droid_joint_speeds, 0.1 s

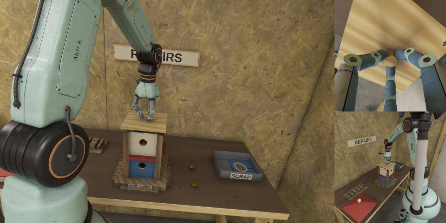R joints 20 11 112 5 48 65, 402 -143 286, 4 1 -100, 2 -100 -1, 17, tips 0 -15 146, 15 10 146, -14 9 146. Torso joints 280. Base. Camera -339 -224 610, 93 -1 -37, 3 -100 9

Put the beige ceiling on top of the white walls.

[-0.01, 0.12, 0.06, 0.01, -0.17, -0.01, 0.98, 0.000, 0.000, 0.000, 0.000, 0.000, 0.000, 0.000, 0.000, 0.000, 0.000, 0.000, 0.000, 0.00]
